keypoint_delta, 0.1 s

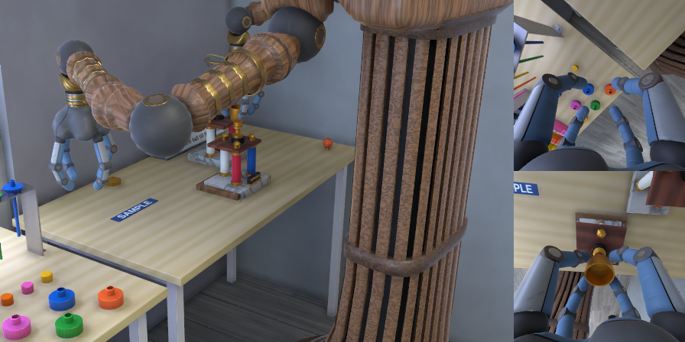R -50 613 2049, 0 100 0, 95 0 31, 58, tips 0 -38 179, 39 0 179, 0 39 179, -39 0 179. L -391 606 1456, 0 100 0, 63 0 77, 69, tips 0 45 179, 44 0 179, 0 -44 179, -44 0 179. Base. Camera 874, 1 37 93, 100 -2 0

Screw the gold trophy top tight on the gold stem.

R500500500506499494493499504t500501500i499500499m500500500r500500500 L500500500503500504497500497t500501500i501500500m500499500r500500500 B500500500
